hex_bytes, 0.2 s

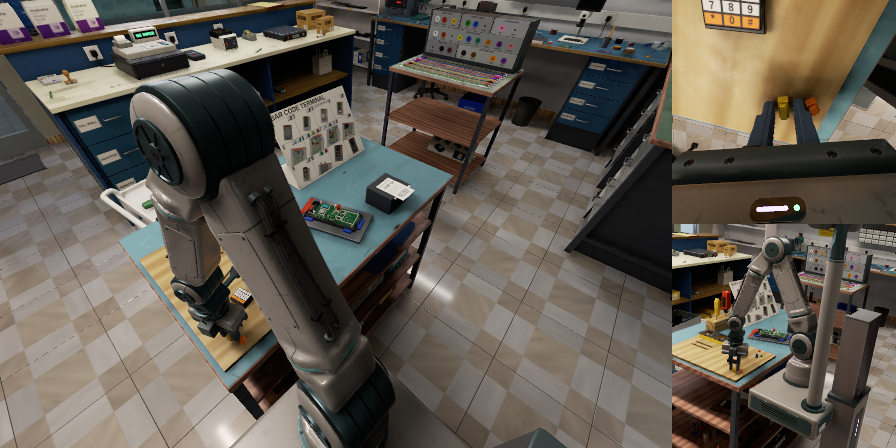R -254 669 302, 0 100 0, 95 0 -32, 20. Base. Camera 703, 0 70 71, 100 0 0

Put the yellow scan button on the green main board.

800802821800800800D04800800800
